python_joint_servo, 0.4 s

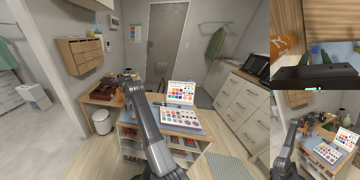R joints -57 67 30 0 82 30, 512 578 44, 0 0 -100, 46 -89 0, 42. Torso joints 335. Base. Camera -96 56 639, 69 50 -53, 58 -81 0
arm.servo_j([-0.995, 1.176, 0.527, 0.001, 1.436, 0.520])
arm.gripper.move(0.042)
torso.move(0.335)
base.move(0.000, 0.000, 0.000)

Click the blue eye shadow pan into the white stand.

arm.servo_j([-0.996, 1.186, 0.541, 0.001, 1.413, 0.521])
